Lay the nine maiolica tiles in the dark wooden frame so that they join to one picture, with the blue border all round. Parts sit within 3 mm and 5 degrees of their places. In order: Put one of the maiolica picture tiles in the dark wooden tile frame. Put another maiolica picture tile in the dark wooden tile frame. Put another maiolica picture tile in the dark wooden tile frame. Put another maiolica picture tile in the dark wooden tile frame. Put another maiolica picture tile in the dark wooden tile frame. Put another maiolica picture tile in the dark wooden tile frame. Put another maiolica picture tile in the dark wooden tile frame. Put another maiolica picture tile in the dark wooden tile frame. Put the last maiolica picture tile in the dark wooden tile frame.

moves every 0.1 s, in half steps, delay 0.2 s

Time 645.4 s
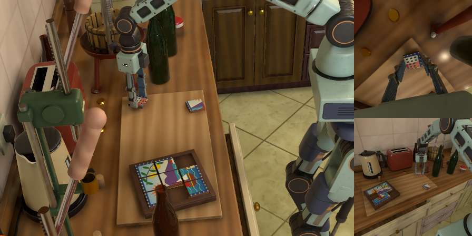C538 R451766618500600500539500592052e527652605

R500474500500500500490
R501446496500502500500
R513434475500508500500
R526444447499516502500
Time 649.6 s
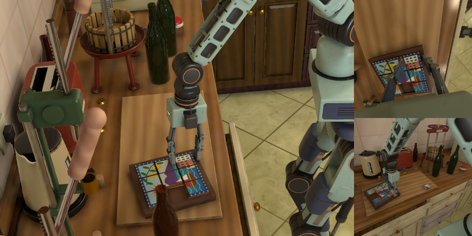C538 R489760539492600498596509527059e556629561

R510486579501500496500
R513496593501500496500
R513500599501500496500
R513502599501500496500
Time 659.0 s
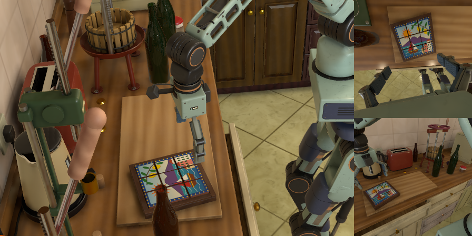C538 R494728515498600508472491596138e558627562

done
